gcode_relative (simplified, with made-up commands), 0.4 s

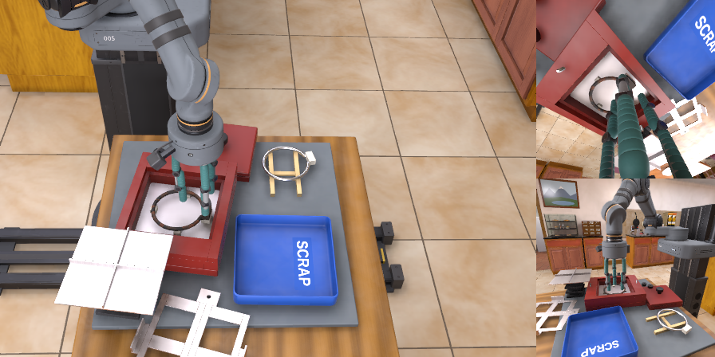R 525 186 953, 1 0 -100, 16 99 1, 52. Base. Camera 1354 246 1895, -68 6 -73, 4 100 5

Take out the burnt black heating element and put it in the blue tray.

G91 G1 X0.4 Y-0.1 Z-18.3 A0.0 B0.0 C0.5 S52.1
